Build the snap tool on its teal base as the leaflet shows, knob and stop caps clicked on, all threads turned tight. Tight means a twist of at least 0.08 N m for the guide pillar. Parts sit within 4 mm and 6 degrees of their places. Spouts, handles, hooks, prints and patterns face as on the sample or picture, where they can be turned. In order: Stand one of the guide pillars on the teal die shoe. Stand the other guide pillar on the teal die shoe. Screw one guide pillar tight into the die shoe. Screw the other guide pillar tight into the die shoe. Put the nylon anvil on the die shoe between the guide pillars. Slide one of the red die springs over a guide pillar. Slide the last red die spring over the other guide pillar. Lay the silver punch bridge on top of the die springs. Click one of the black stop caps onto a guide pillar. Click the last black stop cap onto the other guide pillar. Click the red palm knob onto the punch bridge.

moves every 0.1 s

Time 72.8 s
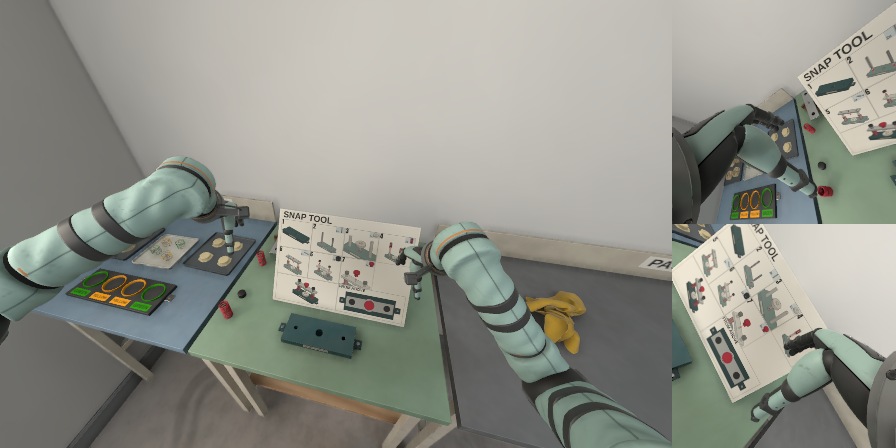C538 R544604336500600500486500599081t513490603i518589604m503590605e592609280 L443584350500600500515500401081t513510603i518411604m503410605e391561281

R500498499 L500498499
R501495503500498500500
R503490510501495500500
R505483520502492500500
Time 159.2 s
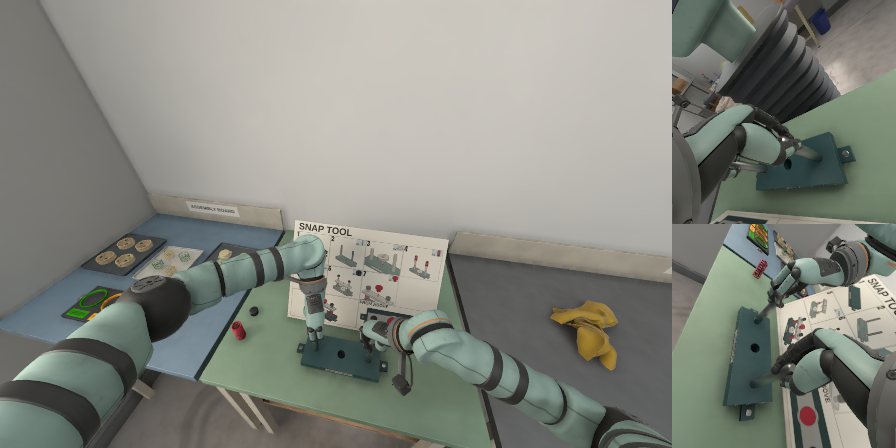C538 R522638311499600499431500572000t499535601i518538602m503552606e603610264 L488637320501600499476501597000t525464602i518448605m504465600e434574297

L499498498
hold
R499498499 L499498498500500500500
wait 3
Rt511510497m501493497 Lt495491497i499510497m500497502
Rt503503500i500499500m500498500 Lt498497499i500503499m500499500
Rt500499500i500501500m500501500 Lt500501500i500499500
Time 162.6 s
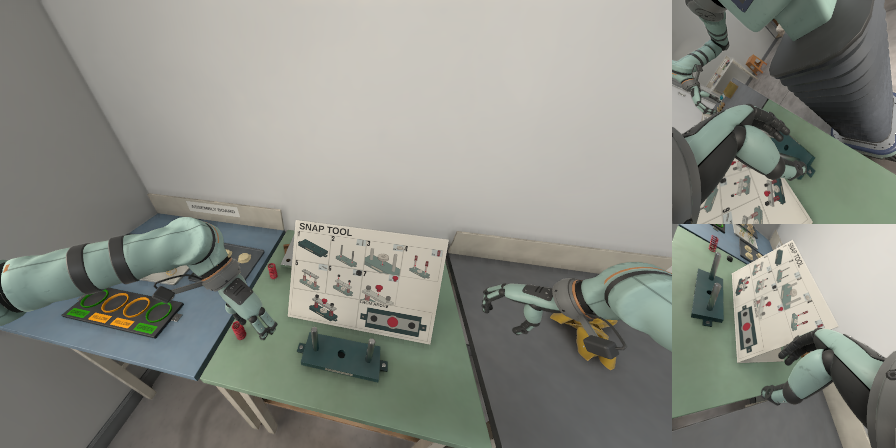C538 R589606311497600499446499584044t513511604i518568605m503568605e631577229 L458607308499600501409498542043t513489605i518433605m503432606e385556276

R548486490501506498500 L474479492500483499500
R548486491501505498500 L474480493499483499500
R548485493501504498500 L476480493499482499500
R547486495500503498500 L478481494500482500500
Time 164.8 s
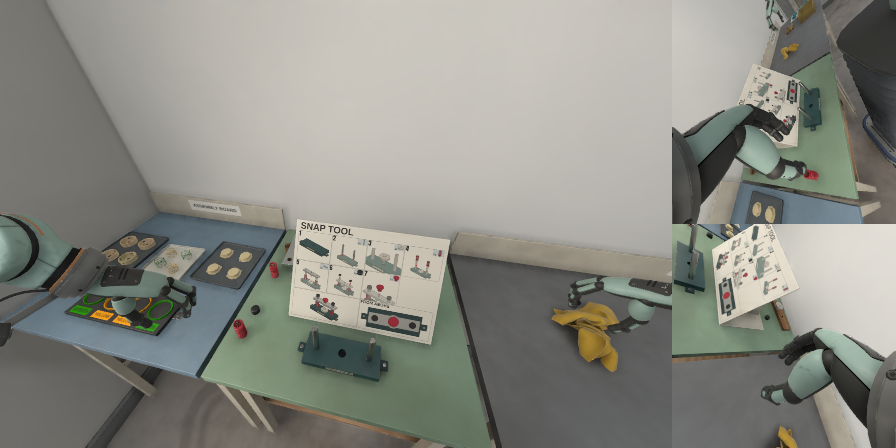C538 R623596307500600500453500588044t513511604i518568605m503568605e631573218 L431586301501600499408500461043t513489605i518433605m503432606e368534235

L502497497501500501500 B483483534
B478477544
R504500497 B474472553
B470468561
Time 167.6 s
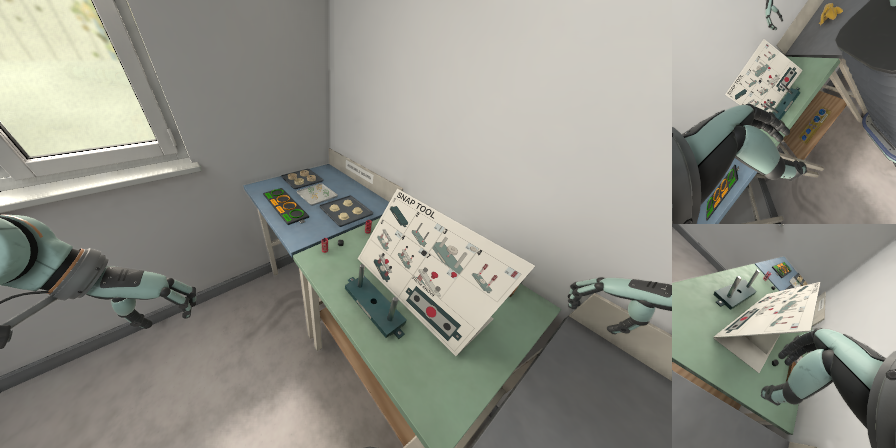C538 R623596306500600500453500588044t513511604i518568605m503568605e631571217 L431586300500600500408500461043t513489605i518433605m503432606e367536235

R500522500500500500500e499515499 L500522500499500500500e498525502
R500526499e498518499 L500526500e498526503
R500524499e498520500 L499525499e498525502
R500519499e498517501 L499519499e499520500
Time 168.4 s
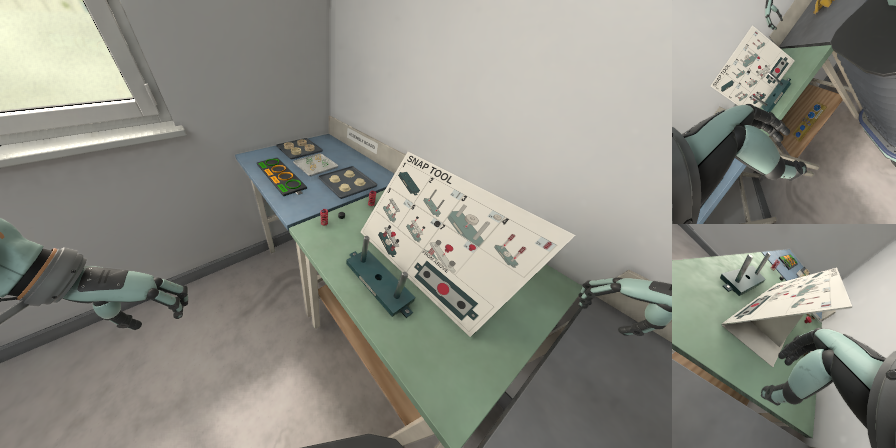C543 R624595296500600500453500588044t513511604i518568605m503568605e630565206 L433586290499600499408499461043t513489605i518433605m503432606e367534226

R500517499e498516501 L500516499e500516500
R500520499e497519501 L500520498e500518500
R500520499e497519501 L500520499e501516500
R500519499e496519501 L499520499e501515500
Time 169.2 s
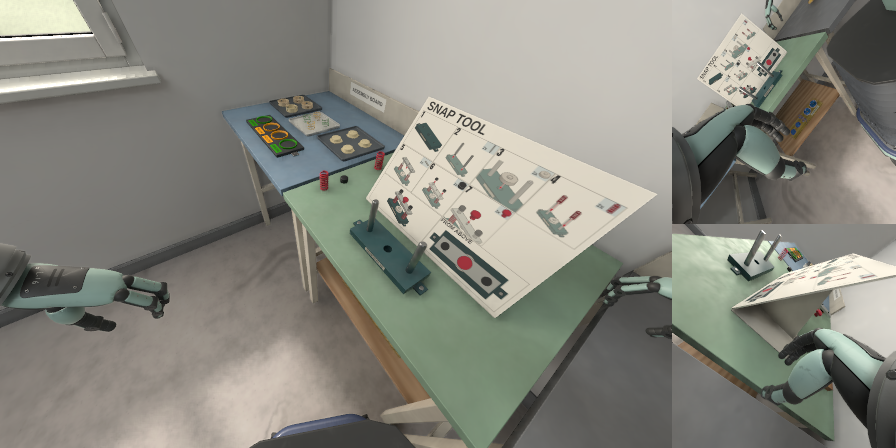C549 R626588282500600500453500588044t513511604i518568605m503568605e629556192 L435578277499600499408499461043t513489605i518433605m503432606e371521212

R500502498e498504499 Le504500497
R500498498501500500500e500499501
hold
hold
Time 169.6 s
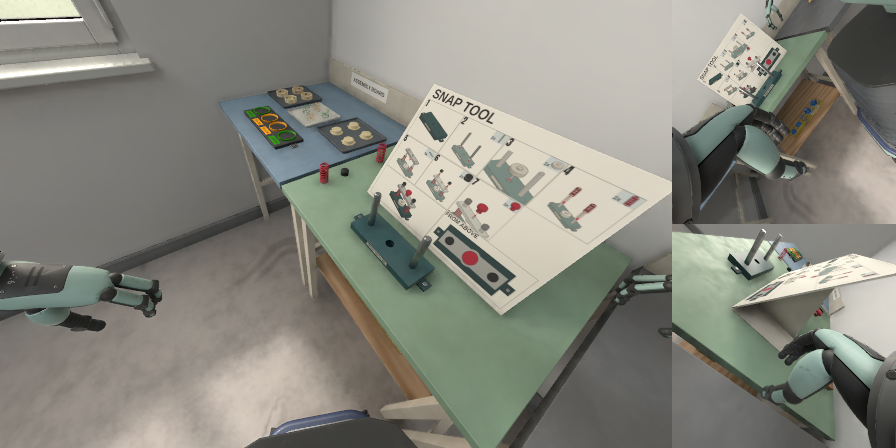C549 R626586280500600501453499588044t513511604i518568605m503568605e628555190 L435575275499600500408500461043t513489605i518433605m503432606e372518210

hold
R501504510500500501500t500499500i500501500m500501500
R503508520500500503500t500493500i500507500m500507500
R506512532500500505500t500488500i500512500m500513500
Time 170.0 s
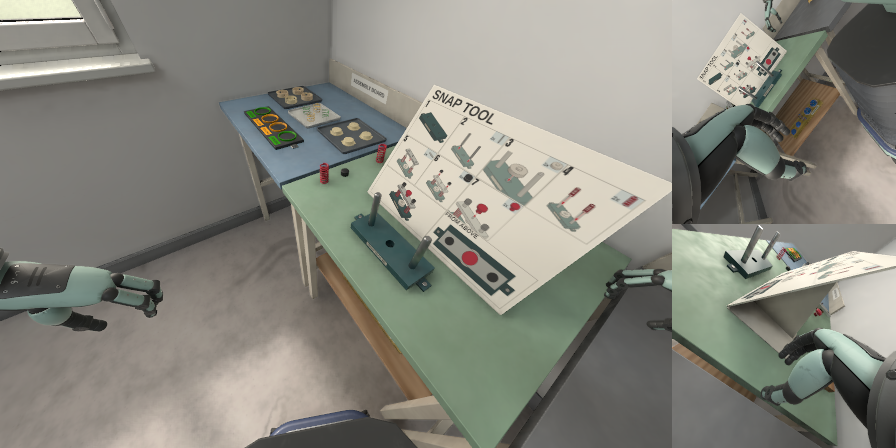C549 R627588285498600500453499588047t513509604i518570605m503569605e630555195 L435576276499600500408500461043t513489605i518433605m503432606e372518210

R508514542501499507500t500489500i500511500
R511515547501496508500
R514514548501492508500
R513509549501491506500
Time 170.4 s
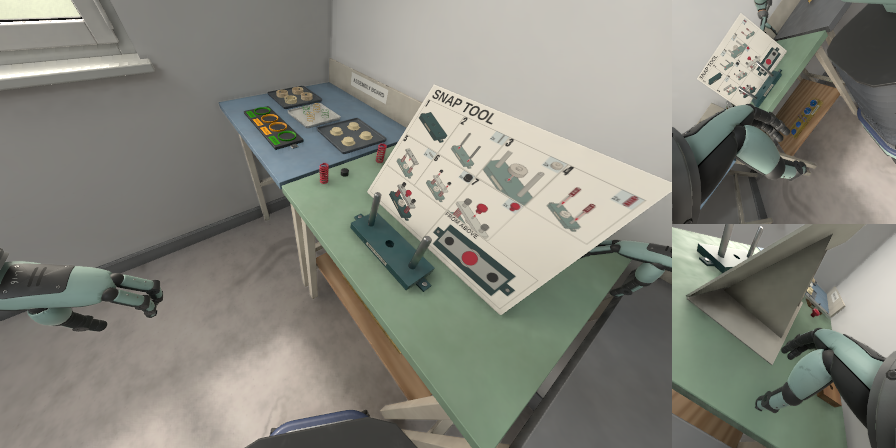C549 R632595305485599500448492585069t513499604i518580605m503580605e635557216 L435576275499600500408500461043t513489605i518433605m503432606e372518210

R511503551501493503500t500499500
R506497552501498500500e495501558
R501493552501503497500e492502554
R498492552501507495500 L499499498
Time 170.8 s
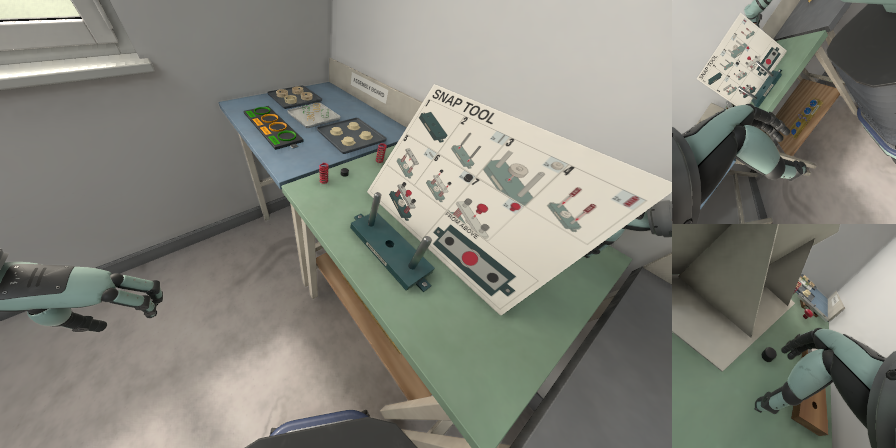C550 R635595328483599499444491582070t513498604i518580605m503580605e634557242 L435576275499600500408499461043t513489605i518433605m503432606e372518209

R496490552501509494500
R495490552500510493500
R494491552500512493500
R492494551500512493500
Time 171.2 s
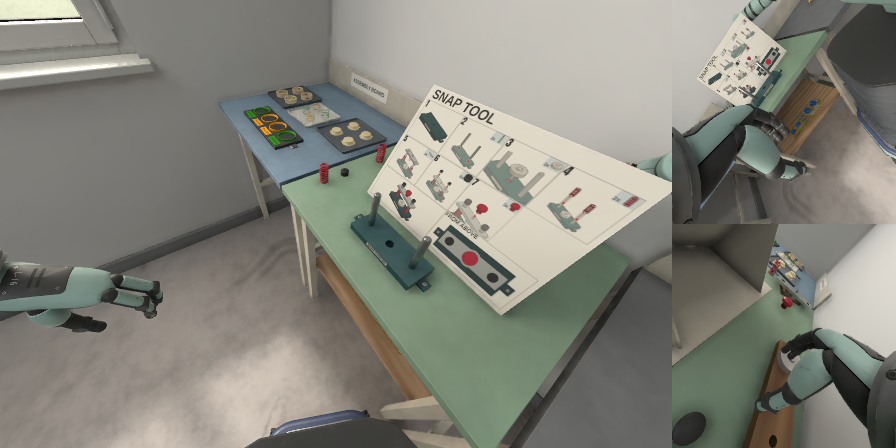C550 R634592351492600500456497590070t513498604i518580605m503580605e627556263 L435576275499600500408499461043t513489605i518433605m503432606e372518209

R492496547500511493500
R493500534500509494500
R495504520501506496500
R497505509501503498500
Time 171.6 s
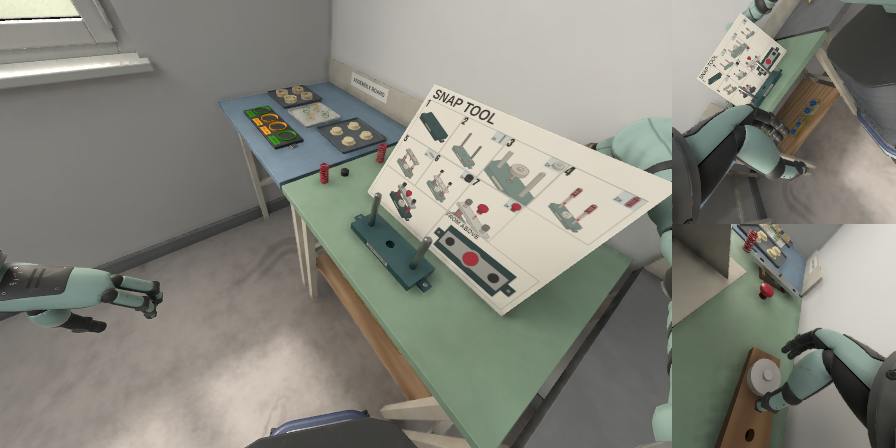C550 R632593366499600499468500595070t513498604i518580605m503581605e618556277 L435576275499600500408499461043t513489605i518433605m503432606e373517209

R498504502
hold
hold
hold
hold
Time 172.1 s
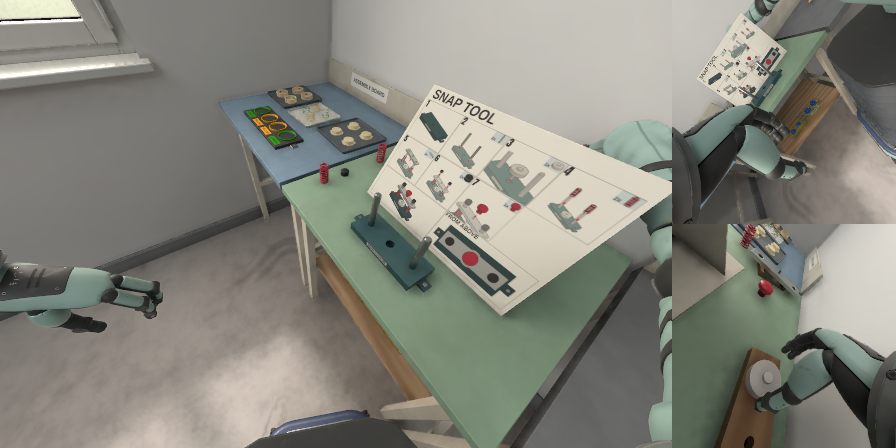C550 R632594367500600500469500595070t513498604i518580605m503580605e617557278 L435576275499600500408499461043t513489605i518433605m503432606e373517209

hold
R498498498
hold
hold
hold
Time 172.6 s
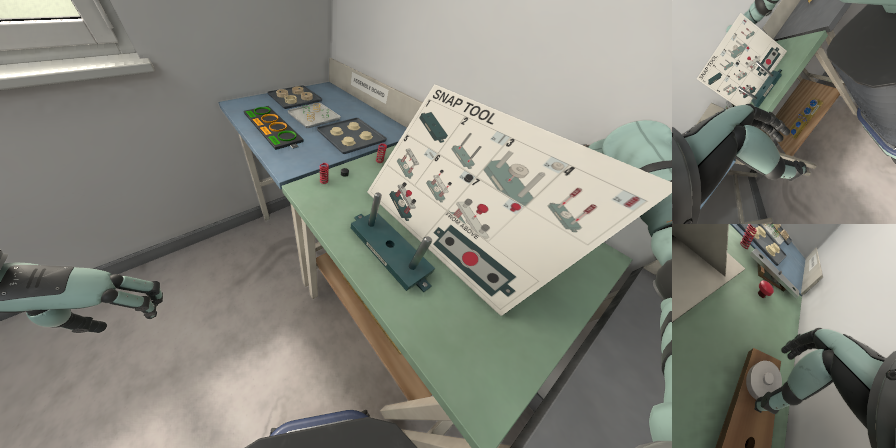C550 R631594367500600500469500595070t513498604i518580605m503580605e617557277 L435576275499600500408499461043t513489605i518433605m503432606e373517209

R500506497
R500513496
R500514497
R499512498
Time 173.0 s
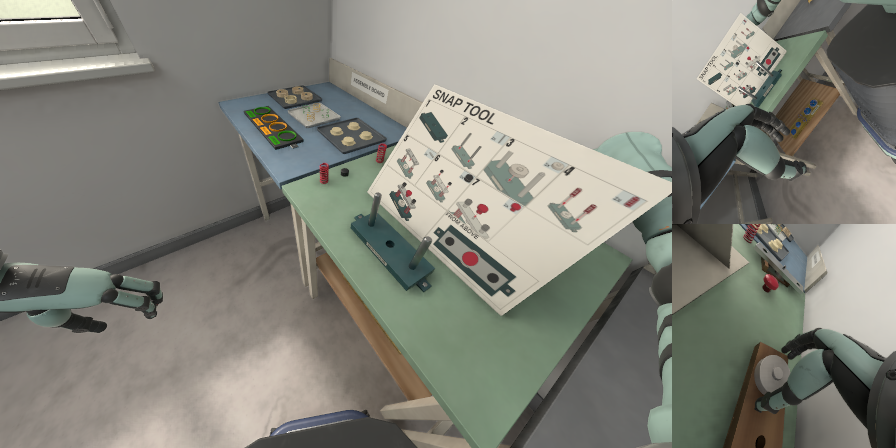C550 R632600366500600500469500595070t513498604i518580605m503581605e617560276 L435576275499600500408499461043t513489605i518433605m503432606e372517209

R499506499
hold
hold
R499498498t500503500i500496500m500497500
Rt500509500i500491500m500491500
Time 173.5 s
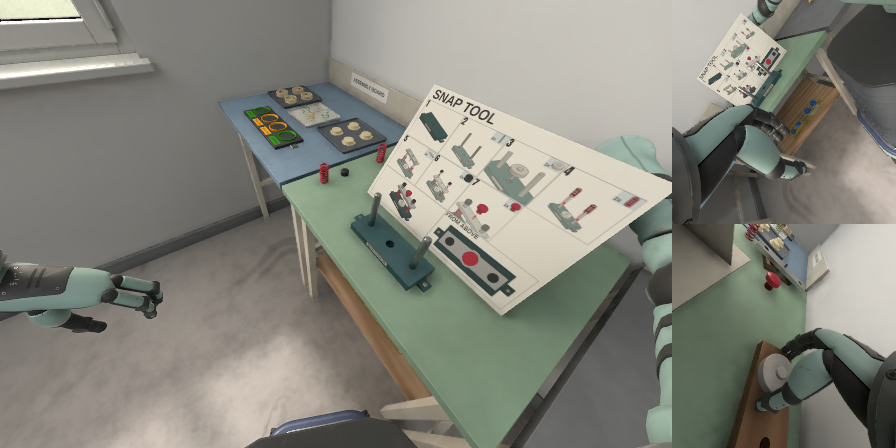C550 R631601367500600500469500595069t513498605i518580605m503580605e617560276 L435576275499600500408499461043t513489605i518433605m503432606e373517209

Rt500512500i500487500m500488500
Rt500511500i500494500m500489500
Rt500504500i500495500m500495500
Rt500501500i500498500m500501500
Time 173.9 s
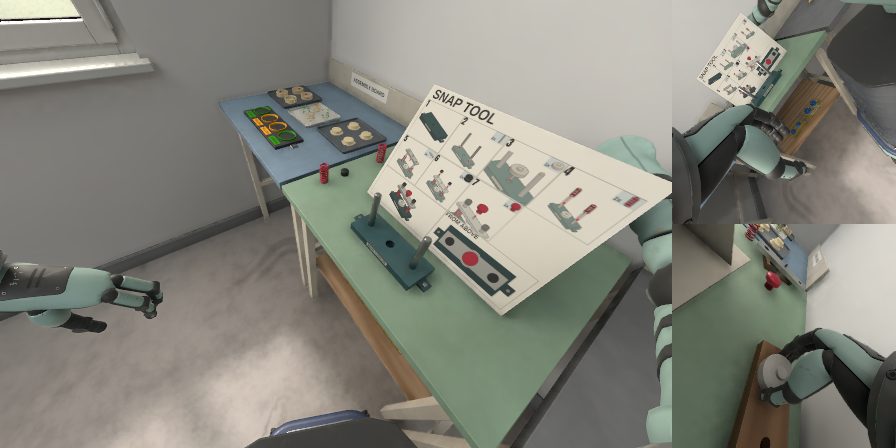C550 R631601366500600500469500595049t513508605i518569605m503569605e617561276 L435576275499600500408499461043t513489605i518433605m503432606e373517209

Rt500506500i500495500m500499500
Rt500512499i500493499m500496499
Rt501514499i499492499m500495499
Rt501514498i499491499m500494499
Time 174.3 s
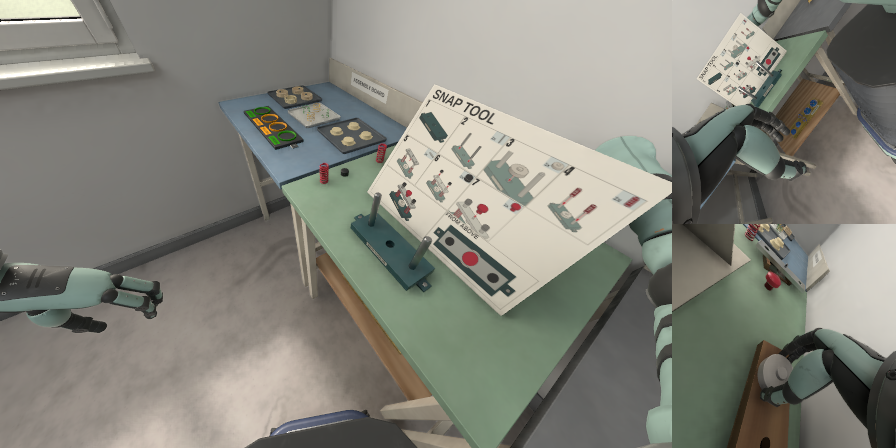C550 R631601366500600500469500595047t513509605i518568605m503569605e617561276 L435576275499600500408499461043t513489605i518433605m503432606e373517209

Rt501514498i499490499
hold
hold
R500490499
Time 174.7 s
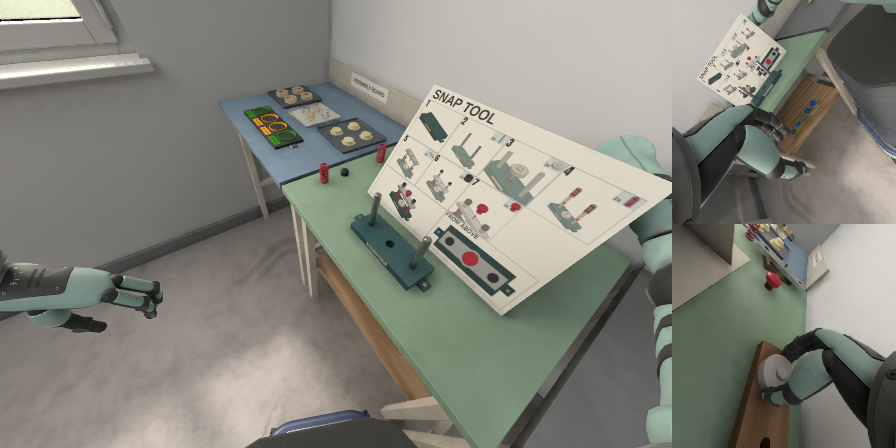C550 R631601366500600500469500595047t513509604i517568605m503569605e617560276 L435576275499600500408499461043t513489605i518433605m503432606e373517209

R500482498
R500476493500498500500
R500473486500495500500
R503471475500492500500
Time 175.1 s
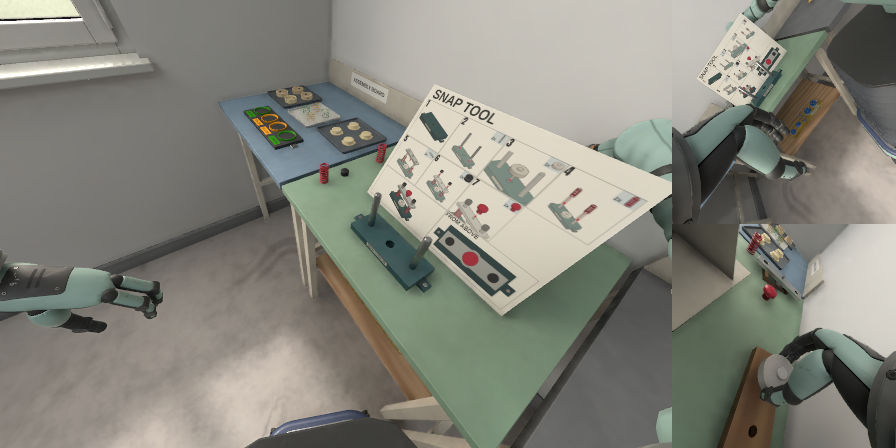C550 R632591362500600500464500593047t513509604i517568605m503569605e620557274 L435576275499600500408499461043t513489605i518433605m503432606e373517209

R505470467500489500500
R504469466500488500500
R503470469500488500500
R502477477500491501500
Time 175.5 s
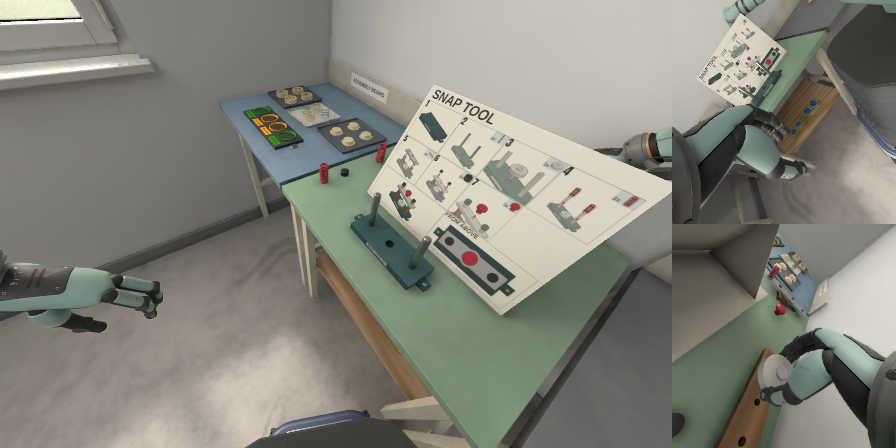C549 R634578350501600500449500586047t513509604i517567605m503569605e627550263 L435576275499600500408499461043t513489605i518433605m503432606e372518209

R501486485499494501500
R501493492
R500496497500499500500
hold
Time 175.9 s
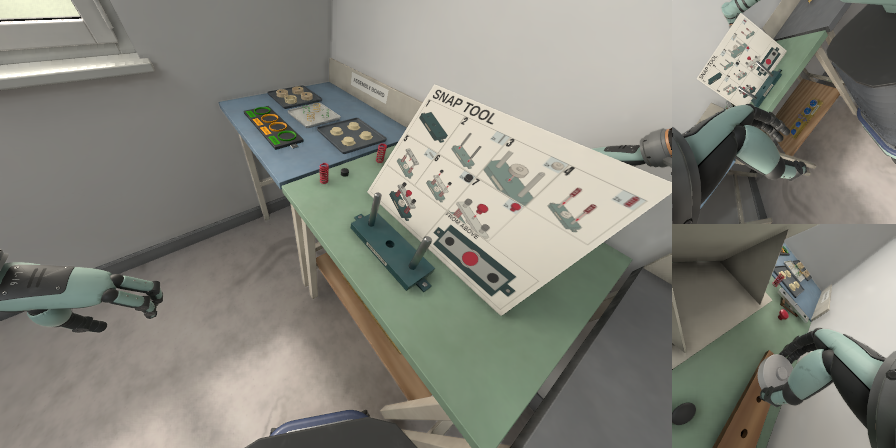C550 R634576347500600500446500584047t513509604i517567605m503569605e628548261 L435576275499600500408499461043t513489605i518433605m503432606e372518209

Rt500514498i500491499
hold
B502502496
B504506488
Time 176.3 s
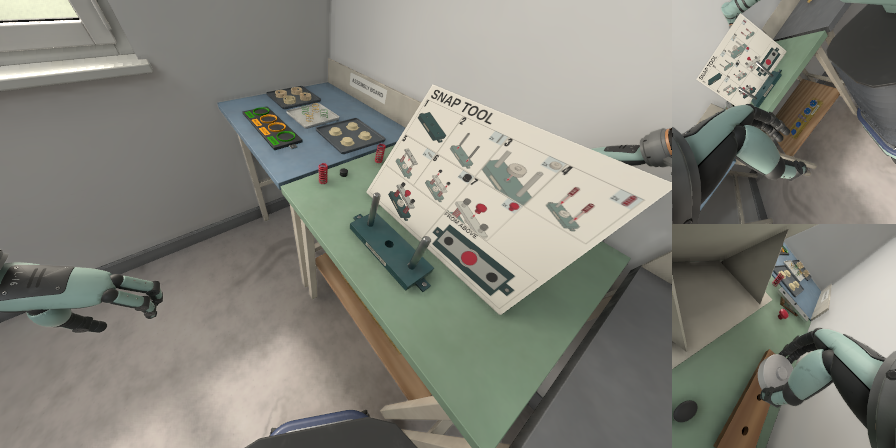C549 R634576347500600500446500584047t512509604i518567605m503569605e627548262 L435576275499600500408499461043t513489605i518433605m503432606e372518209

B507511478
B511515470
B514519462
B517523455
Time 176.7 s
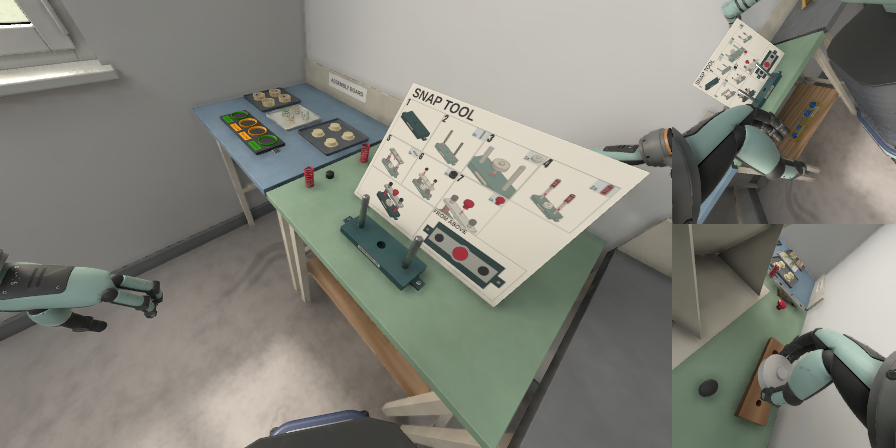C549 R634576347500600500446500584047t512509604i518567605m503569605e628548263 L435576275499600500408499461043t513489605i518433605m503432606e373518206

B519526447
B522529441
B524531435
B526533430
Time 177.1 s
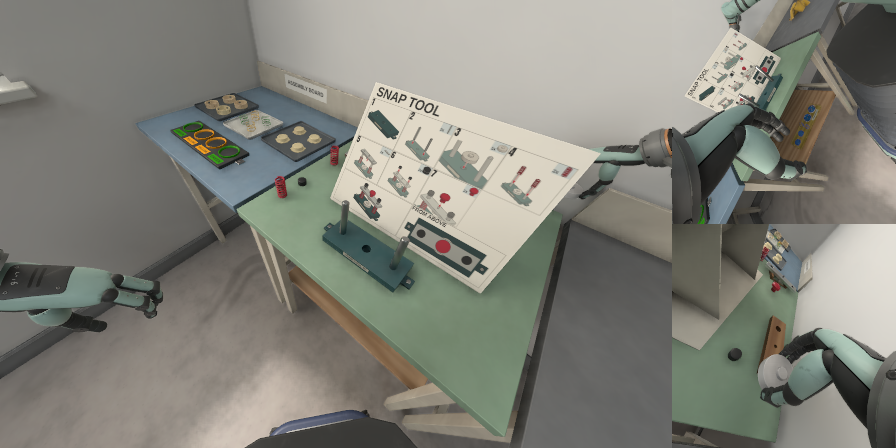C549 R634576347500600500446500584047t512509604i518567605m503569605e628548264 L435576275499600500408499461043t513489605i518433605m503432606e374518205

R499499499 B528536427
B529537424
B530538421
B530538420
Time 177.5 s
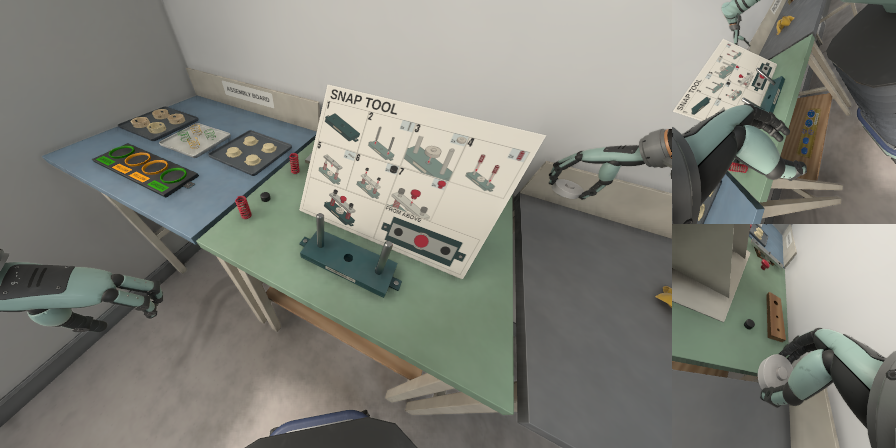C549 R634576347500600500446500584047t512509604i518567605m503569605e628548264 L435576275499600500408499461043t513489605i518433605m503432606e375518204

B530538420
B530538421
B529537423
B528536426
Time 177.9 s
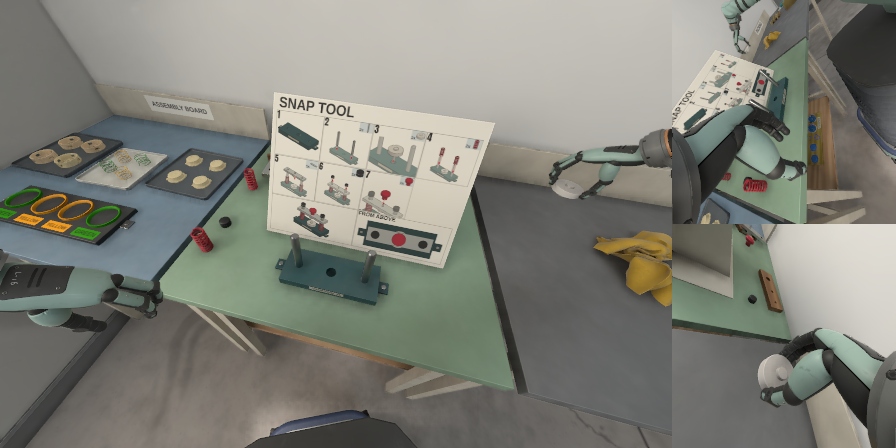C550 R634576347500600500446500584047t512509604i518567605m503569605e628548264 L435576275500600500408500461043t513489605i518433605m503432606e375518204

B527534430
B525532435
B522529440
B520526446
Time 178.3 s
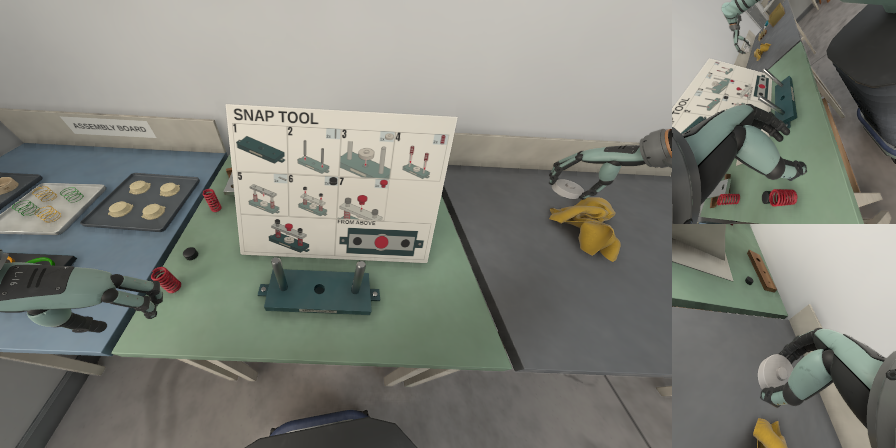C550 R634576347500600500446500584047t512509604i518567605m503569605e628548263 L435576275500600500408500461043t513489605i518433605m503432606e374518205

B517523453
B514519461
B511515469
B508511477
